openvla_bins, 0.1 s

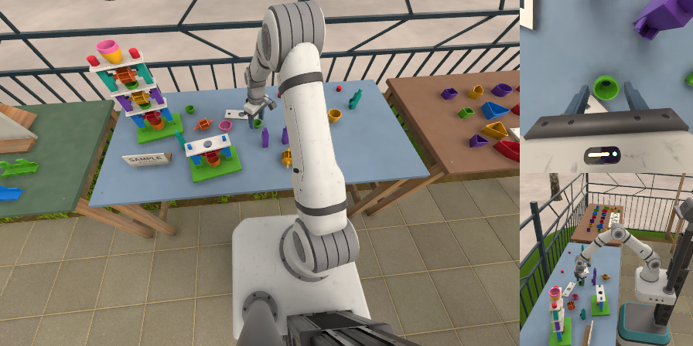R -15 -236 896, 0 49 87, -61 70 -39, 61. Base. Camera 704, 0 -49 -87

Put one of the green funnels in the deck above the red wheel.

128 128 128 128 128 128 90 128 128 128
